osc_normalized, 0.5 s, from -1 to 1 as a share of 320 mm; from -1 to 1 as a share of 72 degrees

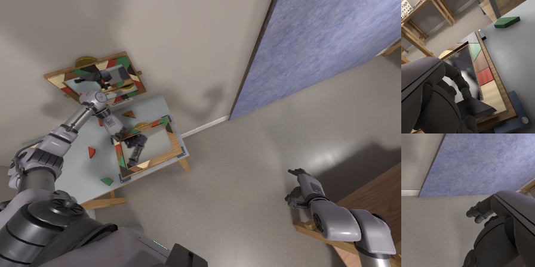R 397 -305 140, 0 0 -100, 100 0 0, 96, tips 15 -12 123, 26 105 124, 5 106 125, -16 106 122, -40 102 103. L 288 556 41, -1 1 -100, 49 87 0, 13, tips 15 -26 108, 22 -63 110, 5 -45 63, -12 -42 56, -28 -39 51. Base. Head 25 67. Camera 213 24 757, 35 16 -92, 42 -91 0

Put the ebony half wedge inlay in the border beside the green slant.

[0.000, 0.000, 0.000, 0.000, 0.000, 0.000, -1.00, 0.000, 0.000, 0.000, 0.000, 0.000, 0.000, 0.000, 0.000, 0.000, 0.000, 0.000, 0.000, 0.000, 0.000, 0.000, -0.001, -0.002, -0.001, 0.000, 0.000, 0.000, 1.00, 0.000, 0.000, 0.000, 0.000, 0.000, 0.000, 0.000, 0.000, 0.000, 0.000, 0.000, 0.000, 0.000, 0.000, 0.000, 0.248, -0.206, 0.001, 0.000, 0.000]
